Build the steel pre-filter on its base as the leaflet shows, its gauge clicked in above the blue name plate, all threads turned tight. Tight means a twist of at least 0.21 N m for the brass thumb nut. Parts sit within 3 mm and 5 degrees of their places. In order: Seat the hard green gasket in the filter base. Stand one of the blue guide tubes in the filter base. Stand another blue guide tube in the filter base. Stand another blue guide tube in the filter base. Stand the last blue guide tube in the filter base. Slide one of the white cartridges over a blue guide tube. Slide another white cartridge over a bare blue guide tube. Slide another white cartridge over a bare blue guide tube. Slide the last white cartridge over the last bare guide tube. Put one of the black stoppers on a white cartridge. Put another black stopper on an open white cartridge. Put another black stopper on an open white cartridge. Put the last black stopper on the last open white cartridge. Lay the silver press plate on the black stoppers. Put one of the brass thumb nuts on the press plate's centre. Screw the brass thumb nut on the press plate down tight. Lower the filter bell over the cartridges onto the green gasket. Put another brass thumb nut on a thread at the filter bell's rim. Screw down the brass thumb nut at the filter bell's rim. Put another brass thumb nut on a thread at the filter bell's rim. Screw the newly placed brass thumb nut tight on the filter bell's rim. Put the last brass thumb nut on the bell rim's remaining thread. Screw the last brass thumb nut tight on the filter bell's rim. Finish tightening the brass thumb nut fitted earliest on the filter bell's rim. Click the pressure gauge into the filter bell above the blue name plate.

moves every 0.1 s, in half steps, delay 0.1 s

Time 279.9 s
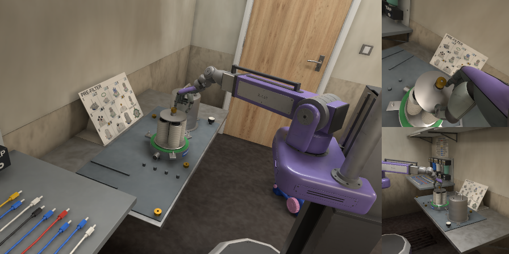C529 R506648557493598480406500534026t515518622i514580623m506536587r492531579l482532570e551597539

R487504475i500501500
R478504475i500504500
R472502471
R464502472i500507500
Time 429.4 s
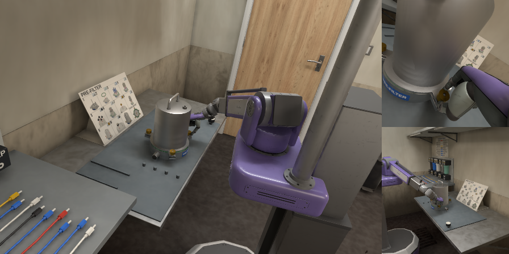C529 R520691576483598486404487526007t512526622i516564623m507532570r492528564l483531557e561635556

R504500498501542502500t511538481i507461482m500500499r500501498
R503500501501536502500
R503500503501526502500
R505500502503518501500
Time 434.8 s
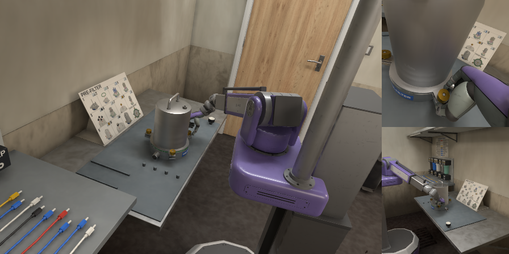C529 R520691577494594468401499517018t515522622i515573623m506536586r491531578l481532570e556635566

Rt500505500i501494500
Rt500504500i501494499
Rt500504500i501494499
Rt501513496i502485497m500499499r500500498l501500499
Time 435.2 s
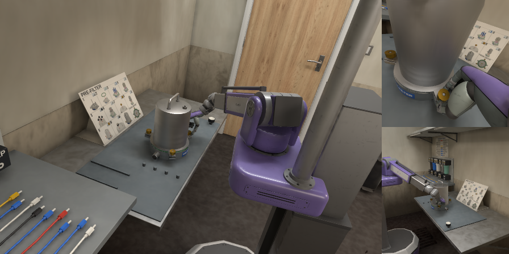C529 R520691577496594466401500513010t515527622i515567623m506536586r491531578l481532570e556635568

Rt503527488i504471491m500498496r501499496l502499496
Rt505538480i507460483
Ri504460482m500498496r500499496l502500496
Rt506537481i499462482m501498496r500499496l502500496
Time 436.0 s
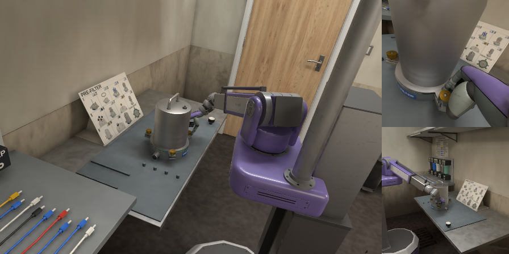C529 R520691576496594466401500512004t512529621i518564623m507533579r492529572l484531563e555635568

R503502505500510500500t510537480m500499496r500499496l500500497
R503502505500524500500m500499496r500499496
R503500505501536502500
R503500505501540502500t512538480m500500497r500500497l501501499
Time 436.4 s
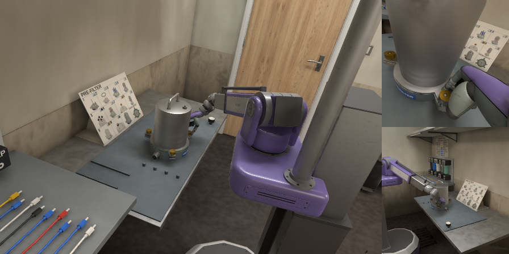C529 R520691576495594466402501518004t512529621i518564623m507532574r492528567l483530558e556635566

R503502505503536501500
R503502505503526501500
R503500501503520501500t513538480m500501498r500501498
R503500501500516500500
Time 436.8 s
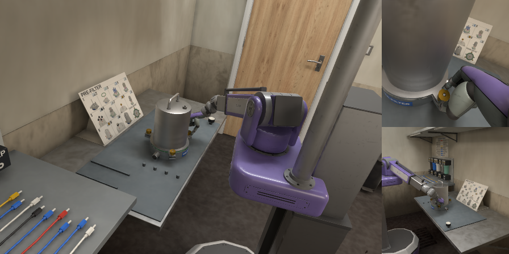C529 R520691576487594468408500538004t511529621i517564623m507532571r492528565l484531557e559634560

R502502499500516500500
R500502500500514500500t515538480i506462483r499500498
R502500499503520501500
R503502501503530501500
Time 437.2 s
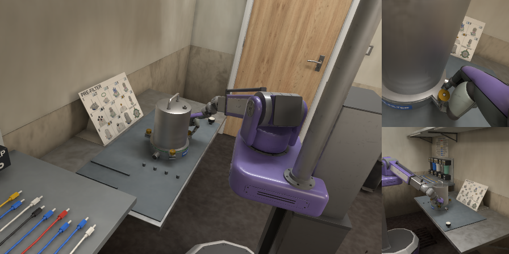C529 R520691577485594469411501546004t510529621i517564623m507532569r492529565l484531557e559634557

R501500497500500500500t517539479
hold
hold
R501500497
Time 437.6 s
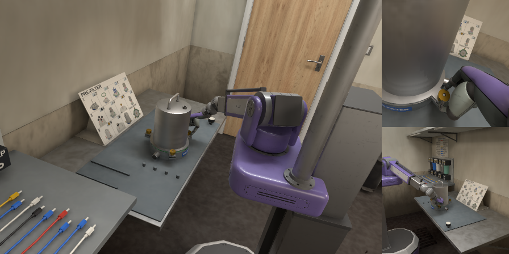C529 R520691577484594470413501549005t511528621i516564623m507532569r492529564l483531556e559634556

hold
Rt515536483i505465486
Rt508517495i501484496r500500499l500500501
Rt500499500i499500500r500500501l501500500
Ri499501500r499500500l501500500
Rt501500500i500501500r500500499l501500500
Rt501500500i500501500r500500499l499500500
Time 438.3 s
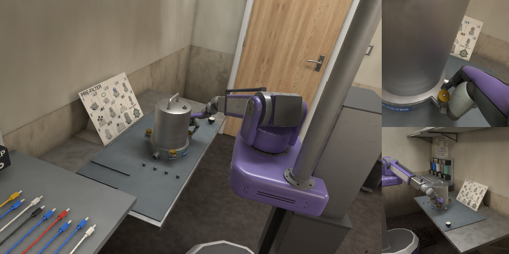C529 R520691577484594470413501549008t510526622i516565623m507532569r492528565l483531556e559634556

Rt501499499i500502500l500500501
Rt502495499i500505500m500500503r500500502l500500502
Rt504493500i500510500r500501506l500500504
Rt503495501i499507500m500502510l500500507
Rt502499501i499503500m500501506l500501510
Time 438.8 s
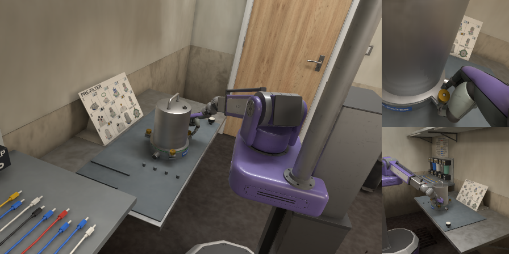C529 R520691577484594470413501549015t512522621i516571623m507532572r492529567l483531558e559634556

Rm499503511r499502507l500501509
Rt501501500r499502506
Rt501501500m500502507r500501503l500500504
Rr500500502l500501502
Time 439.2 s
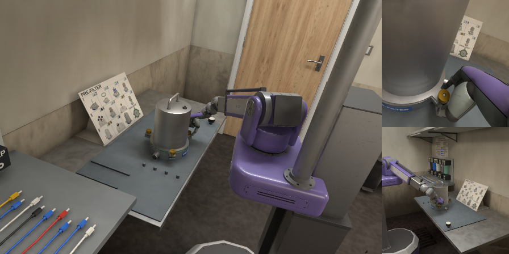C529 R520691577484594470413501549019t514520622i515574623m506535583r491531576l482532568e559634556

Rm500501502r500500501l500501502
hold
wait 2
R502472499t500502500i500498500
R499440503502498499500t500499500i500501500
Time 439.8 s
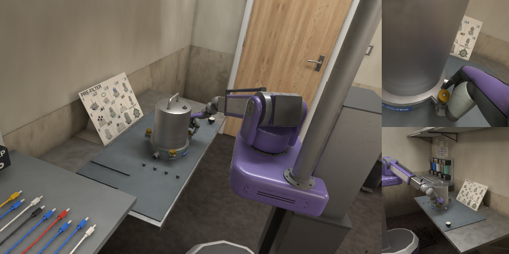C529 R520691577484594470413501549019t515521622i515574623m506536587r491531578l482532570e559634556

R487408515504498498500
R472396530507498497500
R454396543513500494500
R435404550518502492500
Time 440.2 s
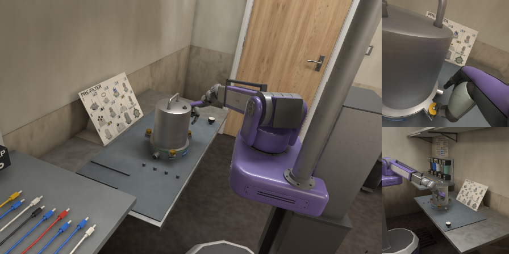C529 R516672581486595473412501548020t515520622i515575623m506536587r491531578l482532570e557620557

R415414550521508488500
R402428545525514486500
R388442534527522483500
R379458518530528480500
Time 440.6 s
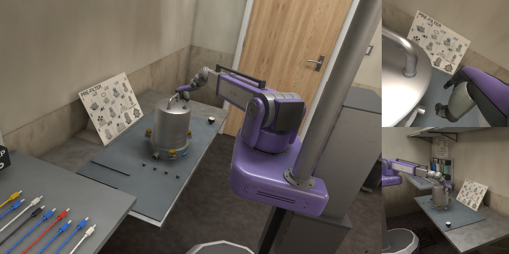C529 R500657591494599487416502554020t515520622i515575623m506536587r491531578l482532570e541604560

R369478498535536475500
R368496477536538473500
R375520449536536468500
R390542429536532464500
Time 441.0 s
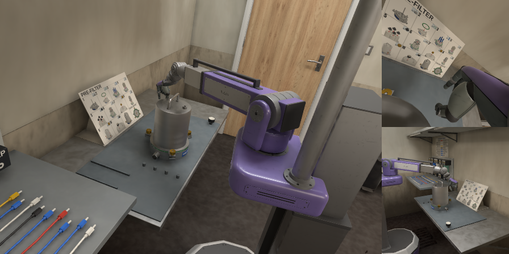C529 R475653591511599508431502573020t515520622i515575623m506536587r491531578l482532570e511598549

R421566413534522464500
R453584407530510469500
R486600412521498475500
R506608422517490479500
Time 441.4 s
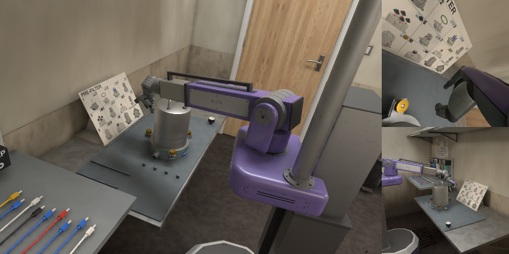C529 R462666576535590525441500581020t515520622i515575623m506536587r491531578l482532570e485610527

R513606443511488486500
R513596466506490493500
R509576485501494497500
R504556494
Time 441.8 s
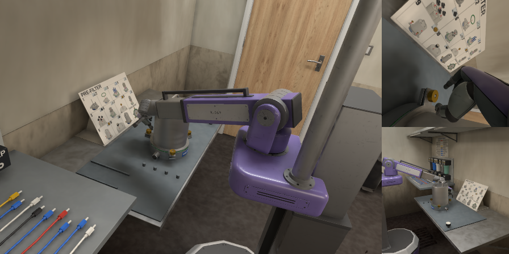C529 R465686567540585534436500577020t515520622i515575623m506536587r491531578l482532570e484630514

R503530497
hold
hold
hold
hold
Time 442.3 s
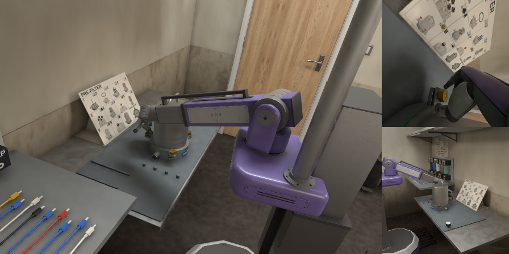C529 R465691567540585534435500576020t515520622i515575623m506536587r491531578l482532570e485636514

hold
hold
R502498499
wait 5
Rt501501500i500499500
hold
Rt500501500
Rt500501500
hold
hold
hold
hold
Rt500503500i500491499
Rt500505500i501489499
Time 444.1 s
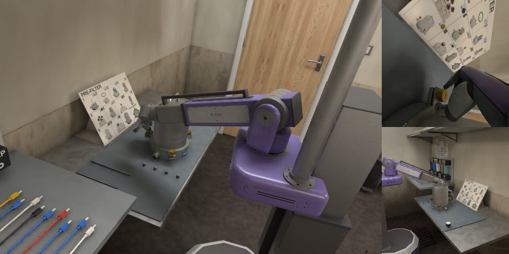C529 R465691567540585534435500576019t515521622i515574623m506536587r491531578l482532570e485636515

hold
Rt500504500i500501500
Rt500499500
Rt501514496i502486497m500499498r500500498l501500499
Rt503528489i505470491m500498496r500499496l501499496
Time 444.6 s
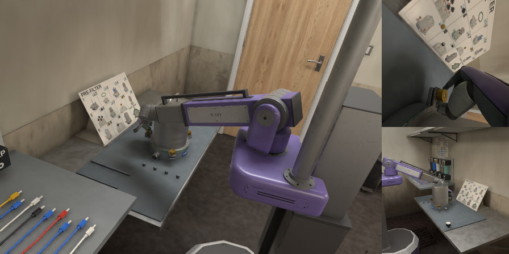C529 R465691567540585534435500576012t515525622i516568623m506536587r491531578l482532570e485636515

Rt504532485i506466487m500498496
Rt503528488i503470490m500498496r500499496l501499496
Rt503530487i502469488m500498496r500499496l502500496
R501500497t504526489i504473491m500499496r500499496
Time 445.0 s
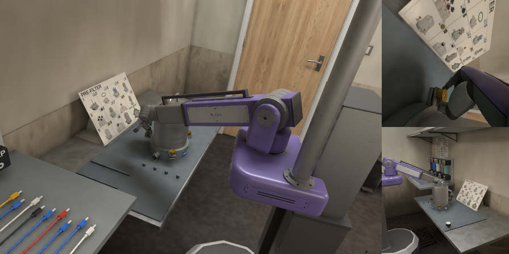C529 R465691567540585534435500576007t515528621i516565623m506534582r492530575l483531566e485636514

Rt504524490i503474492m501499496r500499496l501500496
Rt503518494i501481495m501499496r500499496l500499496
R499500498500504500500t503516495i502483496m500499496r500499496l500499496
R500500500500516500500t504520493i504479494m500499496r500499496l500500497
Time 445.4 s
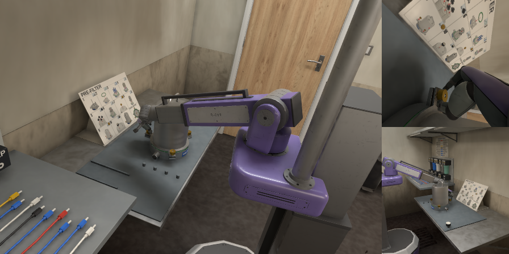C529 R465691567540585534435500576006t515528621i515566623m507533577r492529570l484531561e485636514

R500500500500532500500t504524490i504474492m500499496r500499496l500500498
R500500500500540500500t503517494i501483495m500499496r500500496l500500498
R498500501500542500500t504521493i501479494m500500497
R500500500499542498500t505523491i502477493r500500497
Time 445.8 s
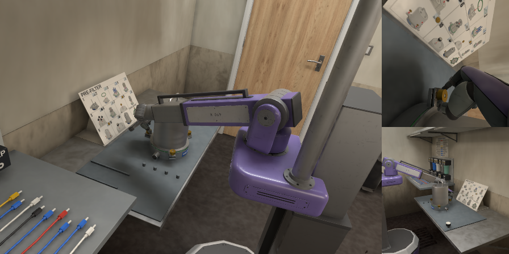C529 R465691567545585527449500586006t514527622i517566623m507532572r492528566l483531557e479636515

R501500502499544498500t506527489i504473491m500501498r500501497
R501500502501544497500t507530487i505469489
R500500500502540499500t507534484i504465486
R502502499500532500500t508537481i504462483l501500501
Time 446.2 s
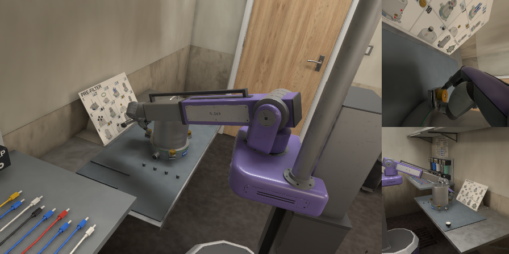C529 R465691567551585513476500597006t514527622i518565623m507532570r492529564l483531556e469636519

R504500498499522498500
R505500497499516498500
R505500497499516498500t506535482i506462483
R506500499500516500500
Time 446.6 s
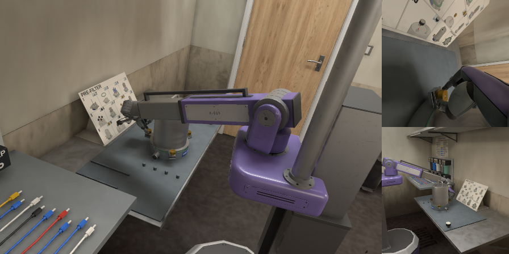C529 R464691567553585504492500600004t516529621i517565623m507532569r492529564l483531556e464637522

R506500499500516500500
R507500497499514498500
R507500497499514498500
R507500497499516498500
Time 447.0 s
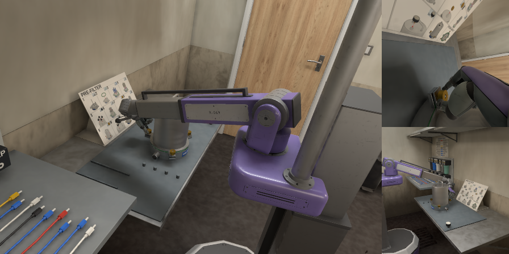C529 R464691567553585499502500600004t515530621i517565623m507532569r492529564l483531556e461637524

R508500498500516500500
R508500498500516500500
R509500496500516500500
R509500496499516498500
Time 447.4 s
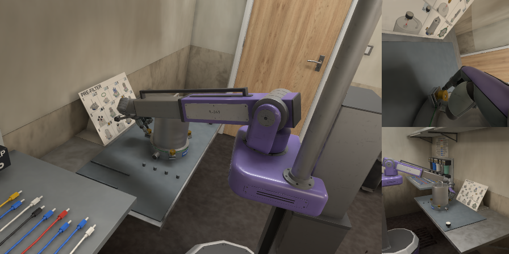C529 R464691567552585494511500599004t515529621i517565623m507532569r492529564l483531556e459637527

R501500497500498500500t508534482
hold
hold
hold
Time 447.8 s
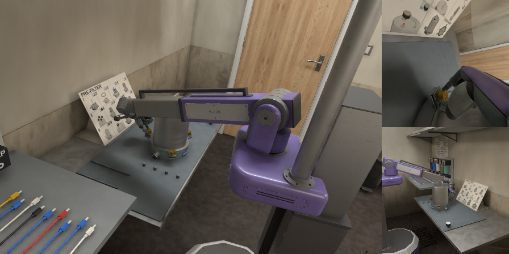C529 R464691568552585494513499599004t516530621i516565623m507532569r492529564l483531556e458637527

hold
R501500497
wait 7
Rt506532485i506464485l500500501
Rt503516494i502482495r500500499
Rt500500499i500501500r501500500l501500500
Rt500499500r500501500l501500500
Rr499500500
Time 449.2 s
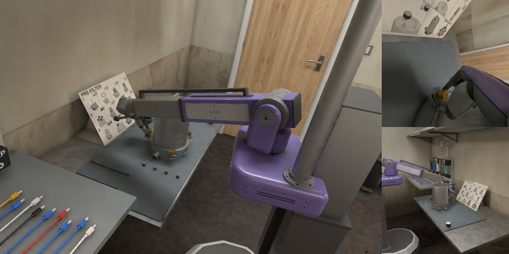C529 R464691567552585493513500599005t516529621i516566623m507532570r493529564l483531556e458637527

Rt501500500i500499500r499500500
Rt500499500i500501500
Rt500495500i500505500m500500502r500500501l500500502
Rt499492500i499508500m500501508r500499505l500499505
Rt500494501i499508500m500501506r500499506l499501507
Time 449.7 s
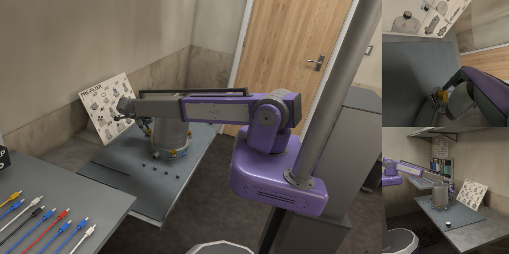C529 R464691567552585493513500599009t516527621i516569623m507532570r492529565l483531556e458637527

Rt500497501i499503500m499502510r499502509l499501510
Ri500499500m499502506
Ri500498500m500503506r499502505l500501505
Rm500501503r500501503
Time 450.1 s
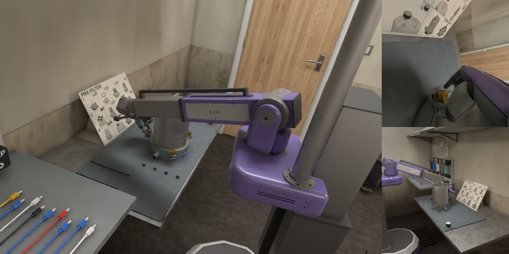C529 R464691567552585493513500599019t515521622i515575623m506534580r492530574l482531566e458637527

Rm500501503r500501502l500501502
Rl500501502
R502496499m500501503r500500501l500501503
R502478499l500500502
R504462498
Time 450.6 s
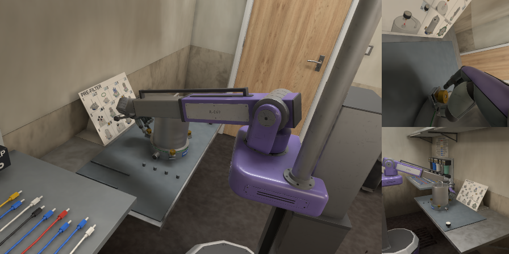C529 R464691567552585493513500599019t515521622i515574623m506536584r491531578l482532569e458637527

R503458497m500500501
R503466497
R501480497
hold
